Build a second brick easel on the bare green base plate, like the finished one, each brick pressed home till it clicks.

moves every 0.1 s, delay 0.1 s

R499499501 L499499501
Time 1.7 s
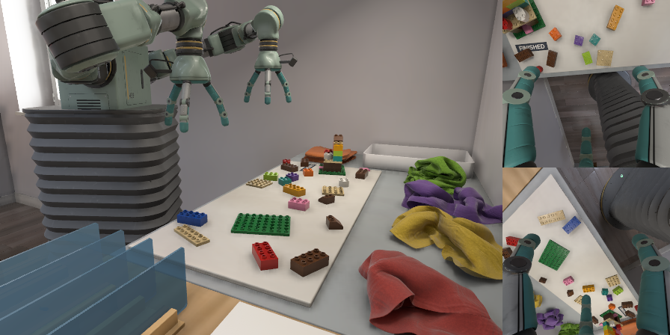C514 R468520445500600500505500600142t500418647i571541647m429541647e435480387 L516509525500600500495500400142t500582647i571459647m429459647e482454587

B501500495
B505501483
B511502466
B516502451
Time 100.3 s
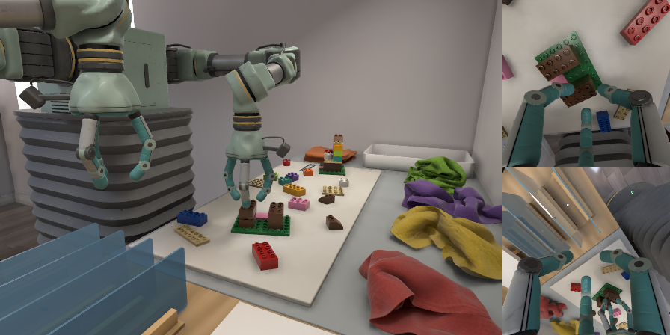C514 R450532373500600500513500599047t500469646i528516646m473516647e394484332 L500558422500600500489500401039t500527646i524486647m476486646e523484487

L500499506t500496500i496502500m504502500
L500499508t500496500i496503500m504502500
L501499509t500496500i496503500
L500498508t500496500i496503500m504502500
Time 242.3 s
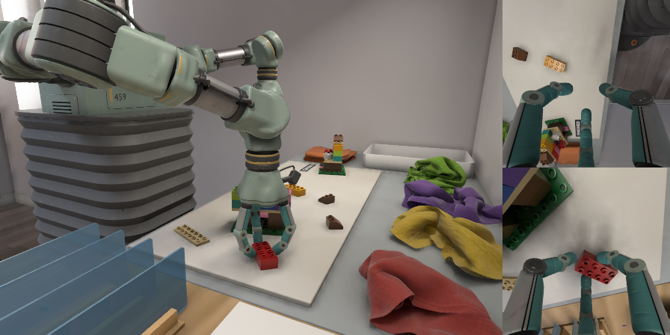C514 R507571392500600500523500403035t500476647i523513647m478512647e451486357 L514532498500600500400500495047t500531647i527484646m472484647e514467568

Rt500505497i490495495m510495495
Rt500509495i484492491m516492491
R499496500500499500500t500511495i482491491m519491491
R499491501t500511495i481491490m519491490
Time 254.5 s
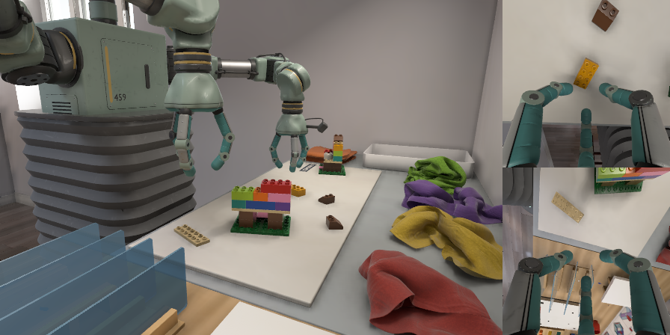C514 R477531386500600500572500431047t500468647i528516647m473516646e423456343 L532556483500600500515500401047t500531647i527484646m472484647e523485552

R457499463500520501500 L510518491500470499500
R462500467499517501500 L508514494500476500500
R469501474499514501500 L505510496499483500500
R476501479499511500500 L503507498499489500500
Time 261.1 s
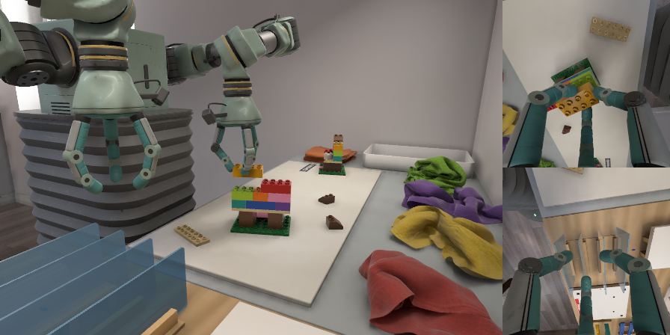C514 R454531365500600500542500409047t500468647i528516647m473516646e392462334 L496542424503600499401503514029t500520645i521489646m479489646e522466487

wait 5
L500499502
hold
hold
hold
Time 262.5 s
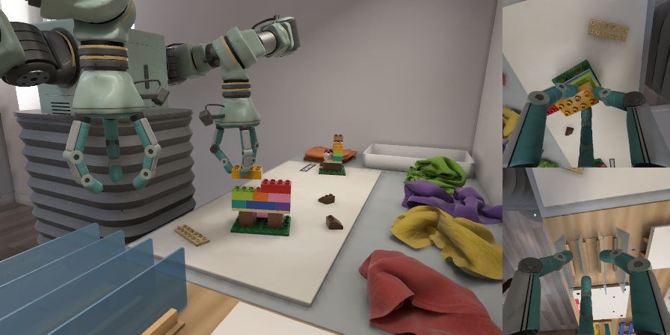C514 R454531365500600500542500409047t500468647i528516647m473516646e392462334 L496542423503600499401503516029t500520645i521489646m480489646e522466487

L498505503
L498507503499502499500
L498508502
L499509502
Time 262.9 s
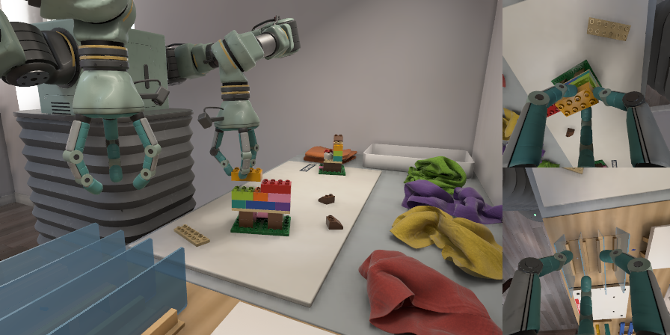C514 R454531365500600500542500409047t500468647i528516647m473516646e392462334 L496544424504600498402504518029t500520645i521489646m480489646e522468487

L500507502
L500505501
Lt500490495i477507489
L499500501
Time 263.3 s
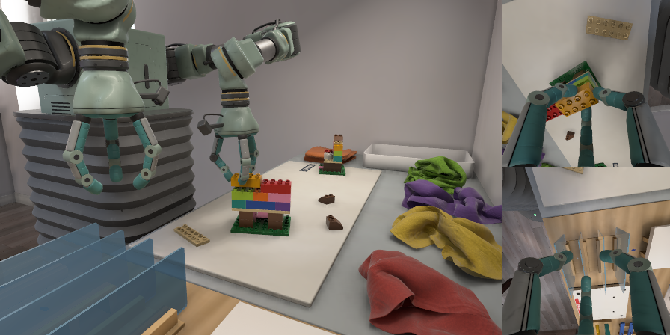C514 R454531365500600500542500409047t500468647i528516647m473516646e392462334 L496547424504600499402504518029t500520645i521489646m480489646e522469486

hold
hold
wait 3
L500500501
L500501501500501499500
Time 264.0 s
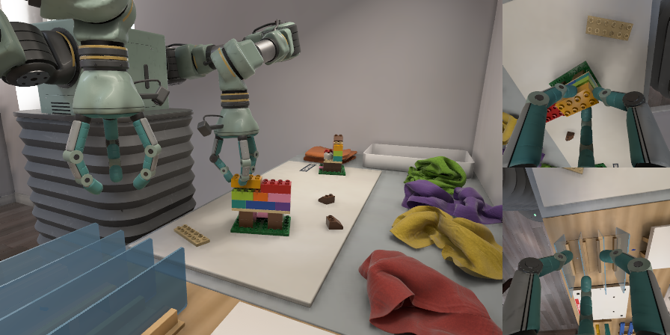C514 R454531365500600500542500409047t500468647i528516647m473516646e392462334 L496547424504600498402504518029t500519645i521488646m479489646e522469486

L500503501
L499503501
L499503502t500491496m522508489
L500502502
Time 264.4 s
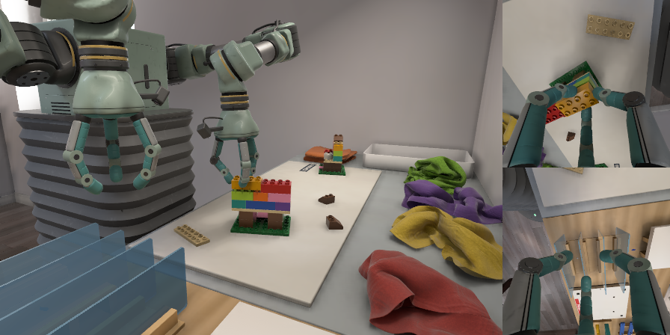C514 R454531365500600500542500409047t500468647i528516647m473516646e392462334 L496548424505600499402505519029t500519645i521488646m479489646e522470486

L500502502
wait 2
L500500502t500496498i488504495m512504495
L500499502t500501500i499500500m501500500
L500498502t500501500i501499500m499499500
L500497502t500502500i502499500m498499500
L500493501500500501500t500503500i503498500m497498500
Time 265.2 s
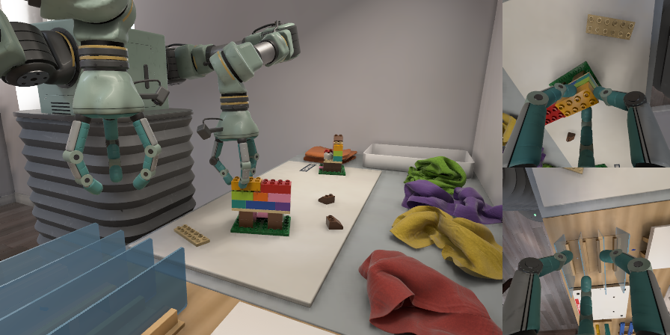C514 R454531365500600500542500409047t500468647i528516647m473516646e392462334 L496548424505600499402505519033t500521645i523487646m478488646e522470486

L500488501500500503500t500503500
L500483501501500504500
L500481501501500504500t500504501m499499500
L499486501t500504501m499499500
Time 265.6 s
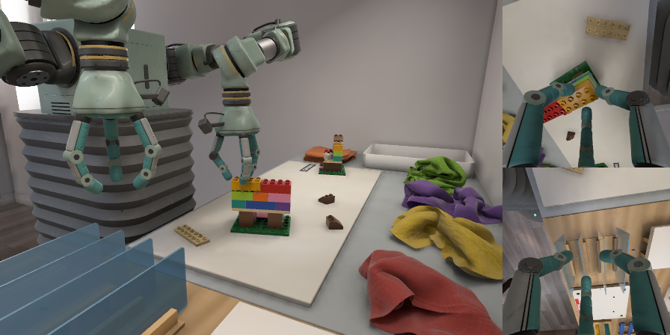C514 R454531365500600500542500409047t500468647i528516647m473516646e392462334 L496544424501600499402501519039t500525645i525486646m475486646e522468487

Lt500504501
hold
Lt500502500
hold
Lt500497500i497501500m503501500
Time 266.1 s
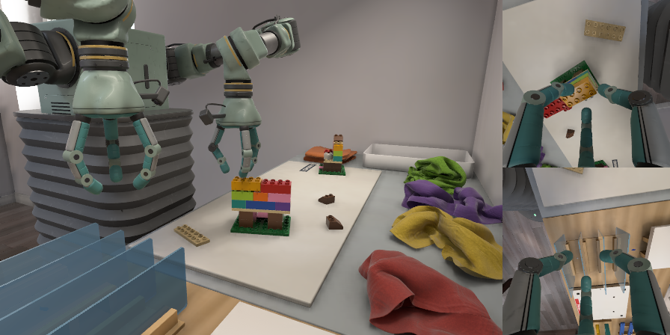C514 R454531365500600500542500409047t500468647i528516647m473516646e392462334 L496542424500600500402500519043t500530646i526486646m474486646e522467487

L500499502m504502500
L502499501t500496500i497502500
L504499501t500496500i497502500m504502500
L506499500t500496500i497502500m504502500
L506499501t500496500i497502500m504502500
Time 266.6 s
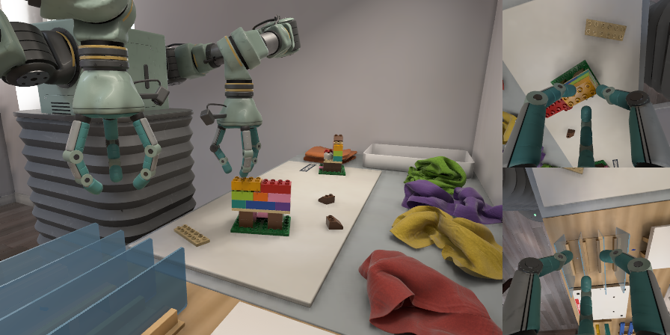C514 R454531365500600500542500409047t500468647i528516647m473516646e392462334 L497542423500600500402500519033t500524646i522487646m479488646e522467488

L506499500t500496500i497502500m504502500
L505498501t500496500i497502500m504502500
L504498501t500496500i497502500m504502500
Lt500496500i497502500m504502500
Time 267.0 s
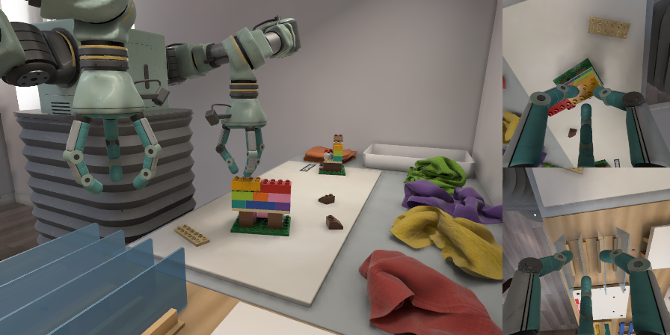C514 R454531365500600500542500409047t500468647i528516647m473516646e392462334 L499542423500600500402500519024t500519646i518490646m483490646e522467488

L500499501t500496500i497502500m504502500
Lt500496500i497502500m504502500
Lt500496500i496502500m504503500
L499501501t500496500m504503500
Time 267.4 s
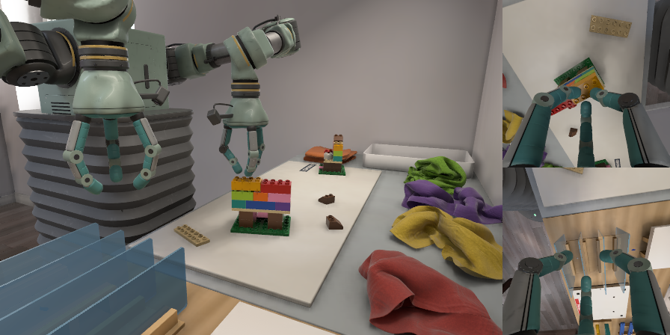C514 R454531365500600500542500409047t500468647i528516647m473516646e392462334 L499542423500600500402500519015t500514646i515492646m488493647e522467488

L499502502t500496500i496502500m504503500
L500504502t500496500i496502500m504502500
L500504502t500496500m505502500
L500507502t500496500i496502500m505503500
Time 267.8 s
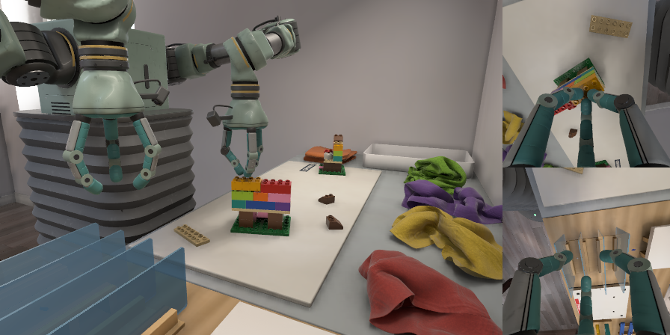C514 R454531365500600500542500409047t500468647i528516647m473516646e392462334 L499543423500600500402500519005t500509646i511494646m492495647e522468488

L499510503t500496500i496502500
L499513503t500498500i496502500
L499517505501500500500t500500499i497502501
L499519505t500500499
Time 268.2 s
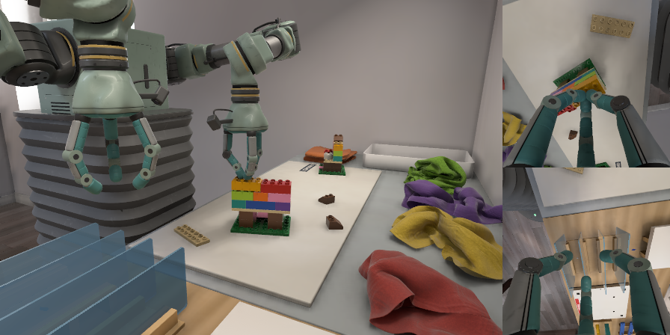C514 R454531365500600500542500409047t500468647i528516647m473516646e392462334 L499545423501600499402501519000t500508647i507495646m495497647e523469488

L499520506i497502501
hold
Li501500501m502500499
Lt500488493i489507492m515508490
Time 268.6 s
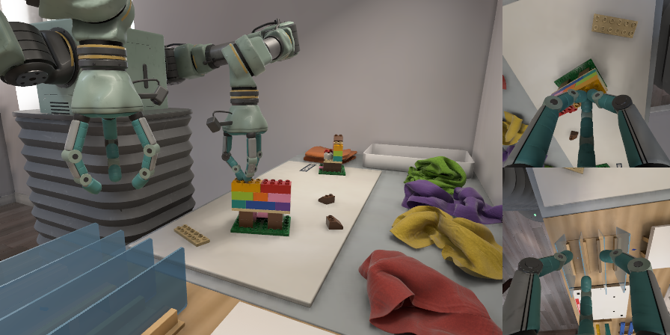C514 R454531366500600500542500409047t500468647i528516647m473516646e392462334 L500545423502600498402502519000t500510647i505497645m495498646e523469488

Lt500478486i477514481m526514478
Lt500471480i469518472m533519468
L499516505t500473481i470518473m532518470
R497498499500501500500 L500505504t500484488i480512484m521512481
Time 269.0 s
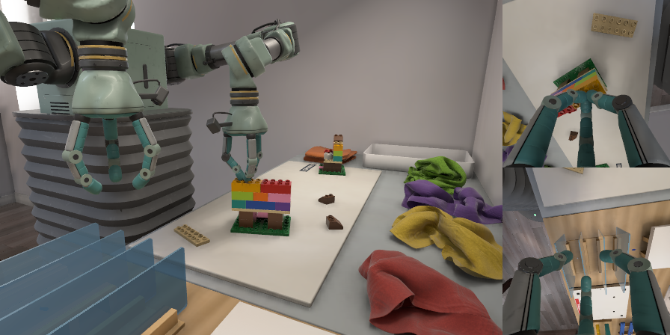C514 R454531365500600500542500409047t500468647i528516647m473516646e392462334 L499546423501600498402502519000t500508646i505496644m496498645e523469488

R493496496500503500500 L501494502t500506498i503499498m497498497
R484494491500506500500 L502489502501497501500t500518500i520489502m479488501
R476492488500508500500 L503487501500492501500t500520502i521487504m477486503
R466493483500511500500 L506490502500483500500t500517502i518489504m481488503
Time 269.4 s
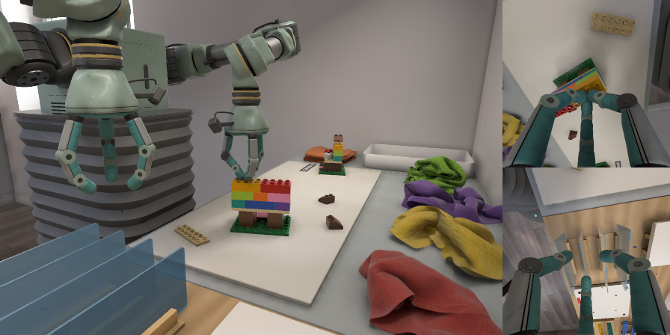C514 R451531363500600500538500407047t500468647i528516647m473516646e385464334 L500544423500600500401500517017t500519645i514492644m487493644e522468488

R461495480500512500500 L511494502500474500500t500509501
R461499478500513500500 L518497501500464500500e504509506
R466502480499512501500 L523498501500457500500e504511505
R473504484499509501500 L526499502500453500500e504512505
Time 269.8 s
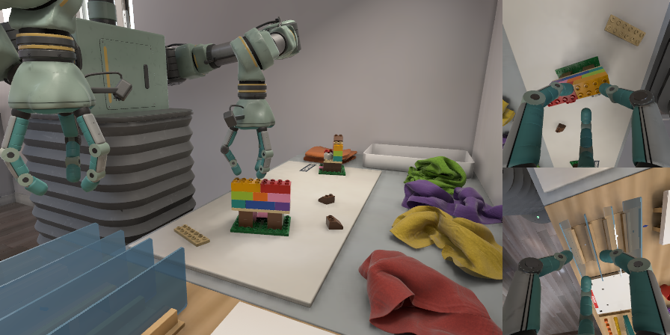C514 R439529356501600501525500403047t500468647i528516647m473516646e372469334 L504542423500600500401500490046t500531647i527484647m473484646e523468489

R479504488499507501500 L527499502500451500500
R484503492500505500500 L526500502500450500500
R489501496500504500500 L526499502500450499500
R494500499 L525499502500450499500
